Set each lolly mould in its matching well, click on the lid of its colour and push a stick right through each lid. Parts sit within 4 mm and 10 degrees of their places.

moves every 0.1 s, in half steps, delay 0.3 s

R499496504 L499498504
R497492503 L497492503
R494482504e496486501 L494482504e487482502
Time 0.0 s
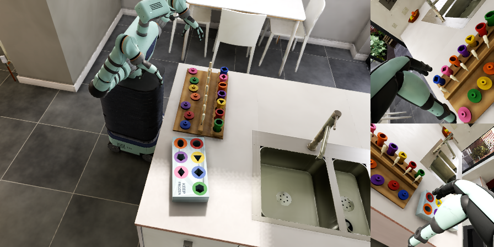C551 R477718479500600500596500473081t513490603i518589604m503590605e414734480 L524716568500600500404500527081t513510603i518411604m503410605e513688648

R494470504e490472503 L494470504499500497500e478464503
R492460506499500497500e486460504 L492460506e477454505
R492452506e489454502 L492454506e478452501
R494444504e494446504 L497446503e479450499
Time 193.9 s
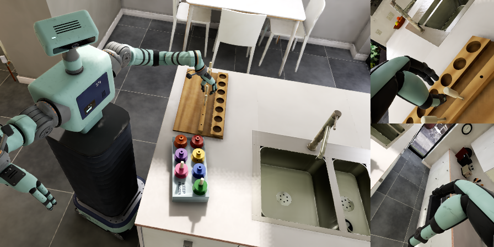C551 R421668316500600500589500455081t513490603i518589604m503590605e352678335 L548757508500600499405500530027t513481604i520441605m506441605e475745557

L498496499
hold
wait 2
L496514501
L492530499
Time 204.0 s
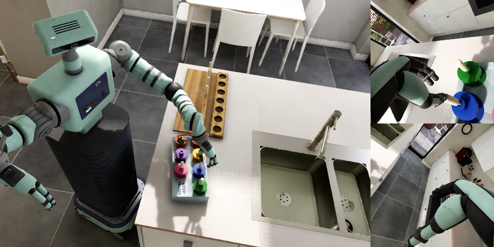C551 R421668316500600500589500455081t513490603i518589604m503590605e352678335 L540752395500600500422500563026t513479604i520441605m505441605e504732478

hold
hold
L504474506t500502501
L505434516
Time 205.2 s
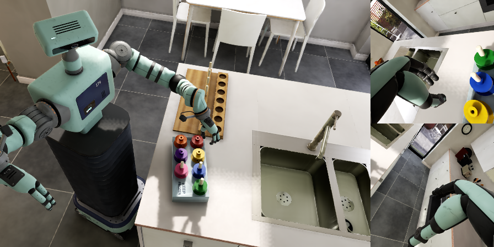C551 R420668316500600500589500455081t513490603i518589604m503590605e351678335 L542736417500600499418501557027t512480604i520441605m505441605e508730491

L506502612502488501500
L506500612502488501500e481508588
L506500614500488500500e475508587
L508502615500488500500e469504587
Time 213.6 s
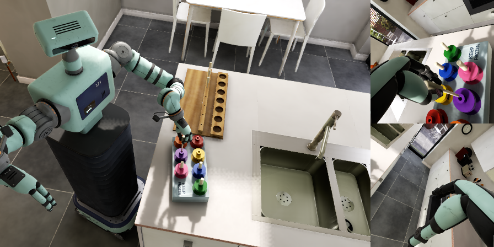C551 R421668316500600500589500455081t513490603i518589604m503590605e352678335 L515744417501600501422501563005t513471604i521454605m505452605e504739495

hold
L499500504502500501500
L501502504503500503500
L501502504
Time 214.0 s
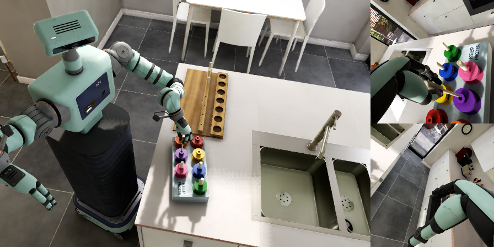C551 R421668316500600500589500455081t513490603i518589604m503590605e351678335 L515744418501600500422501563005t513471604i521454605m505452605e504740495

L501504504
L499508504
L499510504
L499510504
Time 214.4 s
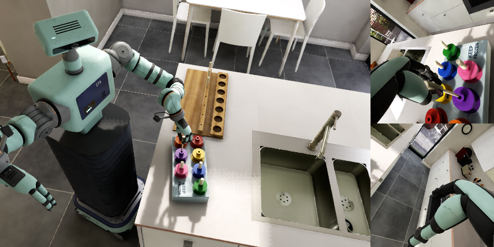C551 R421668316500600500589500455081t513490603i518589604m503590605e351678335 L515745418500600502422499563005t513471604i521454605m505452605e504739495

L499510504
L499506502
hold
hold
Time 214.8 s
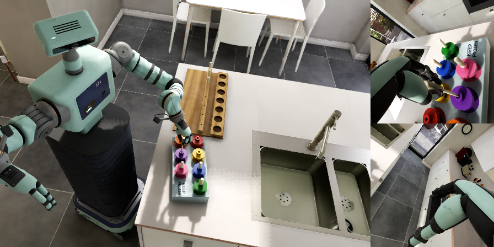C551 R421668316500600500589500455081t513490603i518589604m503590605e351678335 L515748418500600502422499563005t513471604i521454605m505452605e503741496

hold
Lt501493498i499504499m500504498
L499498504t500501500i500501500m500501500
Li500499500m500499500
Lt500501500i500498500m500498500
L499496502t500501500i500497500m500497500
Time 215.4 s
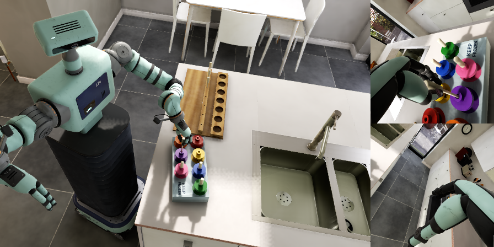C551 R421668316500600500589500455081t513490603i518589604m503590605e352678335 L516748418500600502422499563006t513471604i521453605m505452605e503741496

L499494502t500502500i500497500m500497500
L499482504t500509500i500489500m500490500
L499468504t500508500i499490500m500492500
L499458504t500505500
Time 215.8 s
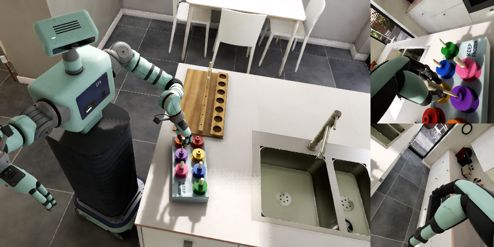C551 R421668316500600500589500455081t513490603i518589604m503590605e352678335 L516748418500600502422499563010t512473604i521451605m505449605e503741496

L499454502i499497500m501498500
L503460499e511476487
L508472496
L513484492498500499500
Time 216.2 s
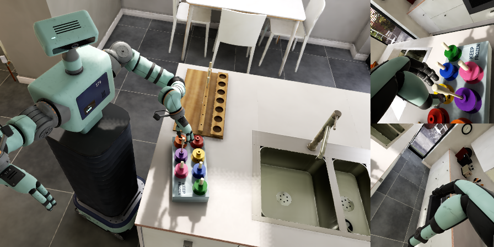C551 R421668316500600500589500455081t513490603i518589604m503590605e351678335 L516741418500600502422499563027t512480604i520441605m505441605e505737495

L516494489496500499500
L513502492
L510508497
L503518499
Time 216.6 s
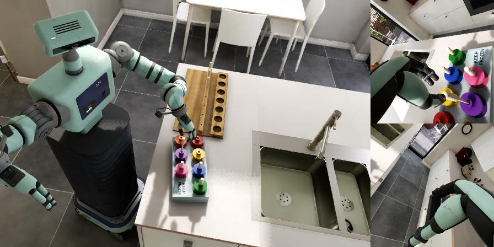C551 R421668316500600500589500455081t513490603i518589604m503590605e352678335 L518737416500600501422499563027t512480604i520441605m506441605e507733492

L499528502
L498536506
L498548506t500501501
L501556504t500502501e477544511
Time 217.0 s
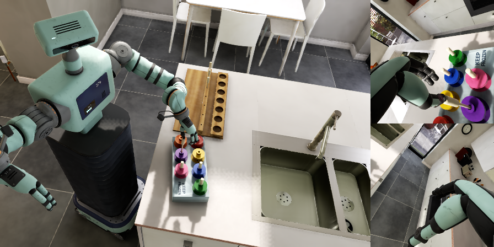C551 R421668316500600500589500455081t513490603i518589604m503590605e352678335 L520740414500600500422500563026t512480604i520441605m506441605e506735492

L501560504
L501558504t500503501
L499548502
L499530504t499503501
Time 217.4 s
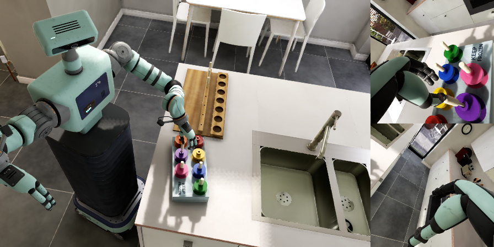C551 R420668316500600500589500455081t513490603i518589604m503590605e352678335 L520749415500600500422500563026t513479604i520441605m506441605e503742493

hold
hold
hold
L508482515498498499500t499503501
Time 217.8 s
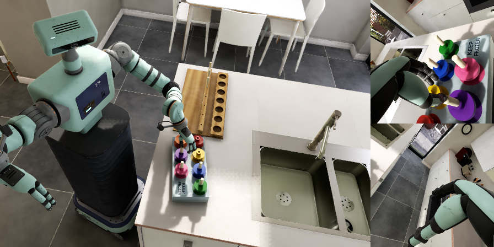C551 R420668316500600500589500455081t513490603i518589604m503590605e352678335 L519756415500600500422500563027t513480604i520441605m506441605e500746495

L511452535498496499500
L517450567499492497500t500501500
L519468593501488498500t500499499
L521482606500486500500t500498499
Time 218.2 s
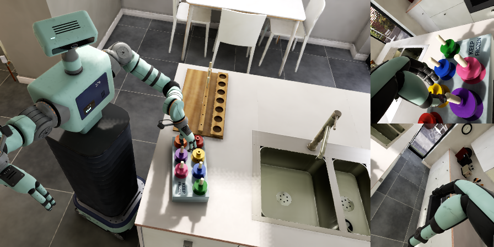C551 R421669316500600500589500455081t513490603i518589604m503590605e352678335 L520753417499600500422500562029t512482605i520441605m506441605e501746496

L523490607500486500500e490500585
L525498608502488501500t500499500e482504585
L527502606502488501500e477502587
L527502606502486501500e471500585
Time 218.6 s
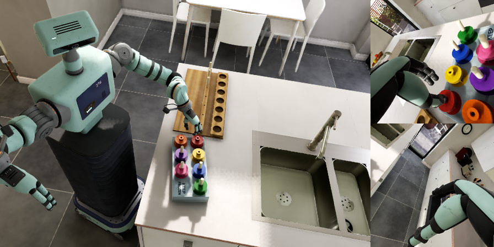C551 R421668316500600500589500455081t513490603i518589604m503590605e352678335 L525747436500600499416501555028t512481604i520441605m506441605e503743510

L527500606500486500500e466500581
L525500606500486500500e461500578
L525502608502486501500e457500572
L525500608503486499500e455500565
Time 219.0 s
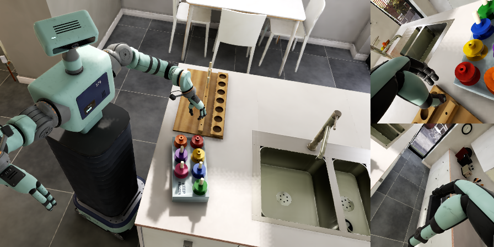C551 R421668316500600500589500455081t513490603i518589604m503590605e352678335 L531748459500600500411500546027t512480604i520441605m506441605e498744529

L524502605503486499500e454502556
L526502604502486501500e454504550
L526500604500486500500e456504542
L525502606500486500500e456506536
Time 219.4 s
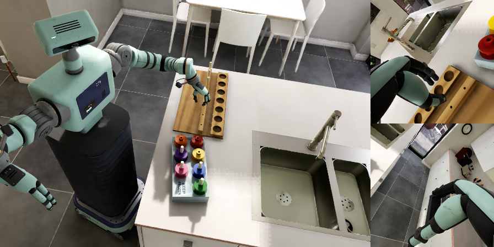C551 R421668316500600500589500455081t513490603i518589604m503590605e351678335 L537748482500600499407500537027t512480604i520441605m506441605e488744545

L525502606502486501500e461506529
L525502606503486499500e467504523
L526504604503486499500e471506518
L525504601502486501500e477504513
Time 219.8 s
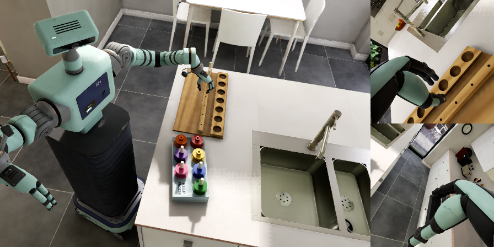C551 R421668316500600500589500455081t513490603i518589604m503590605e352678335 L543749504500600499404500528027t512480604i520441605m506441605e478745555

L522506596500488500500e482504509
L522512590500488500500e485506506
L521518581502488501500e489508501
L514528564502490501500
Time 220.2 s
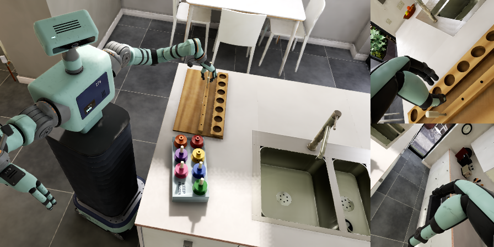C551 R421668316500600500589500455081t513490603i518589604m503590605e352678335 L549750527500600500402500518027t512480604i520441605m506441605e472746559

L511534544
L505522523
L500506506501498498500
hold
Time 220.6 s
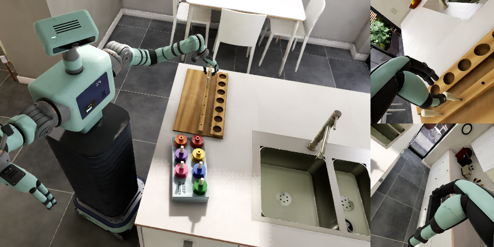C551 R421668316500600500589500455081t513490603i518589604m503590605e352678335 L553755543500600499401500511027t512480604i520441605m506441605e469747559

hold
hold
hold
L497514497
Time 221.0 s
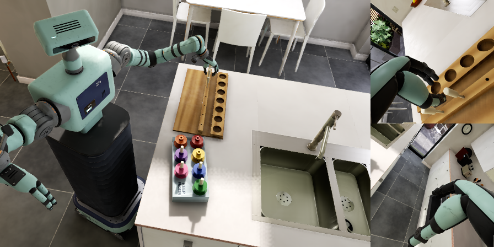C551 R421668316500600500589500455081t513490603i518589604m503590605e352678335 L553757544500600500401501510027t512480604i520441605m506441605e468749559

L496530494
L495536496
L496536499
L500534500
L500530500e494518485
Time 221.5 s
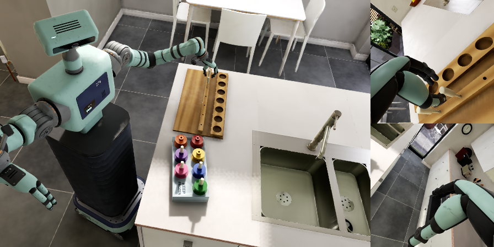C551 R421668316500600500589500455081t513490603i518589604m503590605e352678335 L553760544500600500401500510027t512480604i520441605m506441605e466751558

L497518501
hold
hold
L500496500
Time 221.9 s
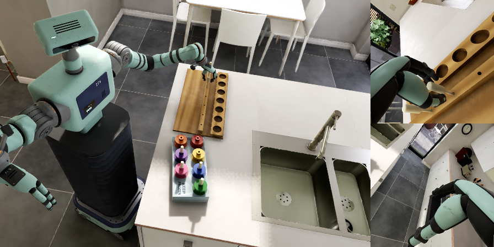C551 R421668316500600500589500455081t513490603i518589604m503590605e352678335 L553768543500600500401500510027t512480604i520441605m506441605e464755555

Lt500497500i500502500m500503500
Lt500495500i500504500m500505500
Li500504500
Lt500496500i500505500m500505500
Lt500496500i500505500m500505500
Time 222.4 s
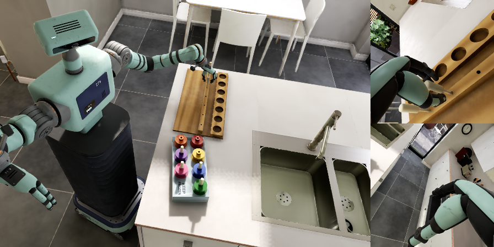C551 R421668316500600500589500455081t513490603i518589604m503590605e352678335 L553769543500600500401500510025t513479604i520442605m506442605e464756555

Lt500496500i500505500m500505500
Lt500496500i500505500m500505500
Lt500496500i500505500m500505500
Lt500501500i500505500m500501500
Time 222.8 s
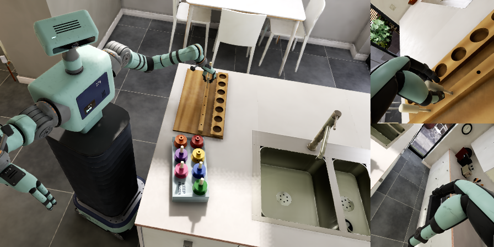C551 R421668316500600500589500455081t513490603i518589604m503590605e352678335 L553769543500600500401500510014t513474604i520447605m506448605e464756555

Lt500499500i500502500m500501500
Lt501492498i499502499m499504498
Lt501485495i499504498m499506497
L497492501
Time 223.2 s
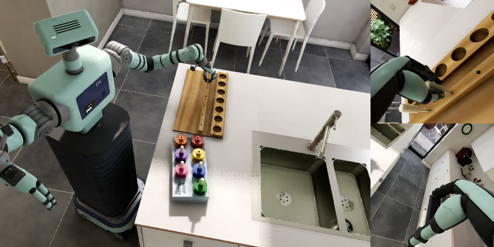C551 R421668316500600500589500455081t513490603i518589604m503590605e352678335 L553769543500600500401500510010t513474605i520452606m506451606e464756555

L498466499i499506498m500506497
L499436496t501489496m500507497
L494426473500504500500
L490432444500506500500
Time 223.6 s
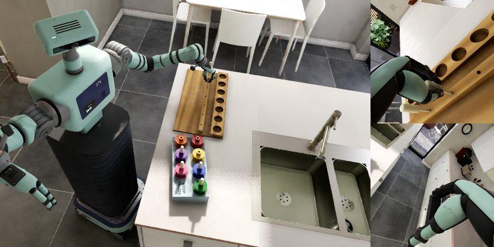C551 R421668316500600500589500455081t513490603i518589604m503590605e352678335 L552768543500600500401500510006t513470604i520452605m505451605e464756555

L488450418499510502500t501488496e530480498
L487468403499512502500t501486496i498507498m500508497e532490487
L487478396500512500500t501485495i498508497m499508496e532492486
L485484394498512499500t501484494m499509496e534492482
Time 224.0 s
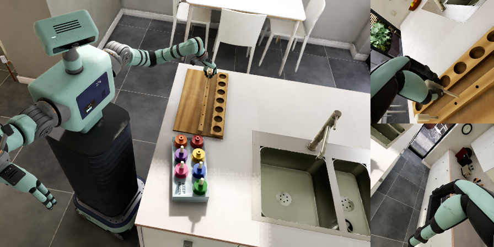C551 R421668316500600500589500455081t513490603i518589604m503590605e352678335 L551754535501600500401500513006t513471604i520452605m505452605e468749558

L485486394498512499500e537492477
L485484396498512499500e544490470
L485486396498512499500e546490463
L485486394497512501500e548490457
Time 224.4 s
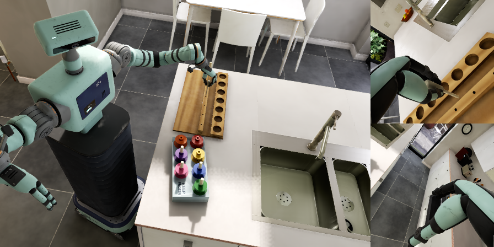C551 R421668316500600500589500455081t513490603i518589604m503590605e352678335 L548750512500600500402500522006t513471604i520453605m505452605e476747555

L483486393497512501500e551490450
L483486393498512499500e549492443
L485484394498512499500e549492436
L485484396498512499500e546492431
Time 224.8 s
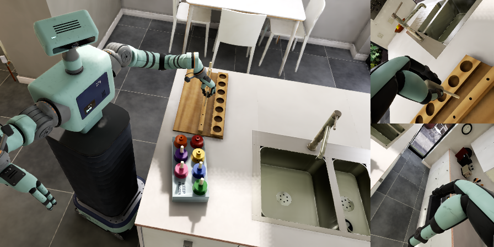C551 R421668316500600500589500455081t513490603i518589604m503590605e352678335 L545747489500600500405500530006t513470604i520452605m505452605e486744548

L483486395498512499500e542494426
L483484395498512499500e538492420
L484484397498512499500e530490417
L484486397498512499500e524492415
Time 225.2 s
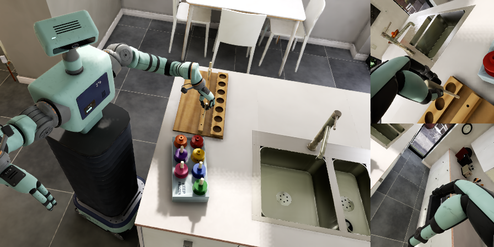C551 R421668316500600500589500455081t513490603i518589604m503590605e352678335 L542745466501600500408501538006t513470604i520452605m505452605e496742534

L483488399498512499500e519492413
L484490404498512499500e514492416
L486490411498510499500e509490423
L487496420498510499500e503492429
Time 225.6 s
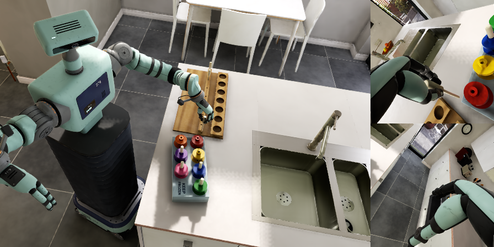C551 R421668316500600500589500455081t513490603i518589604m503590605e351678335 L539742442501600500411501546006t513470604i520452605m505452605e504740516

L490506435498508499500
L493516458498506499500
L496514482
L497504497t500487496i499507497m500508496
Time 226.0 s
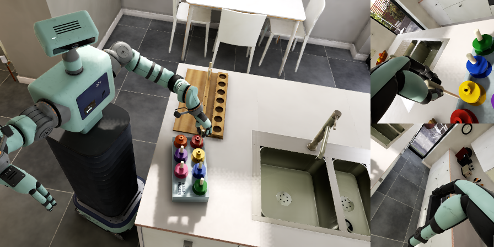C551 R421668316500600500589500455081t513490603i518589604m503590605e352678335 L536741423501600500415501553006t513470604i520452605m505452605e506737499

Lt499490497i499506498m500506497
hold
hold
Lt501488496
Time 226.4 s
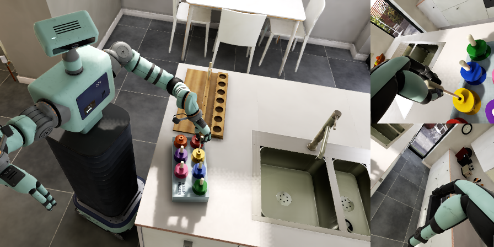C551 R421668316500600500589500455081t513490603i518589604m503590605e352678335 L535744418501600500416501554006t513471604i520453605m505452605e505738495

hold
L500498506
hold
hold
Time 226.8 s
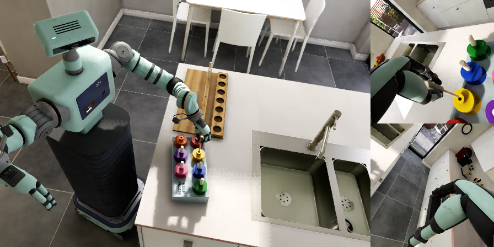C551 R421668316500600500589500455081t513490603i518589604m503590605e351678335 L535744418501600500416501554006t512471604i520453605m505452605e505738495

hold
hold
L499502502
L501510503
L501512504
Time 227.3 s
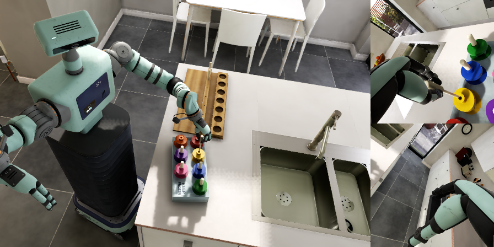C551 R421668316500600500589500455081t513490603i518589604m503590605e352678335 L535744419501600500416501554006t512471604i520453605m505452605e505738495

L499510504
L499510504
L499510504
L499506504
